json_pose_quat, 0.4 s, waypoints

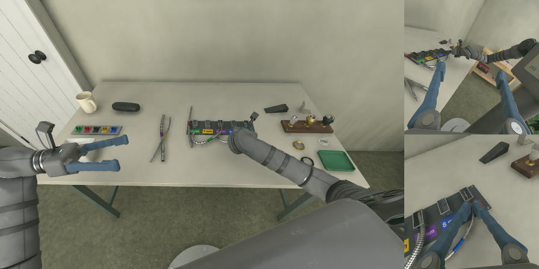R 545 -413 26, 61 -55 -57, -67 -74 0, 5. L 429 111 238, -10 -99 -7, -93 7 37, 124. Camera 94 -25 624, 62 -21 -75, -32 -95 0
{"right": {"position": [0.545, -0.413, 0.026], "rotation": [0.168, 0.827, -0.319, 0.431], "gripper": 0.005}, "left": {"position": [0.429, 0.111, 0.238], "rotation": [0.582, 0.583, -0.441, 0.356], "gripper": 0.124}}

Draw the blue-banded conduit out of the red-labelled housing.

{"right": {"position": [0.500, -0.397, 0.032], "rotation": [0.166, 0.827, -0.319, 0.432], "gripper": 0.000}}
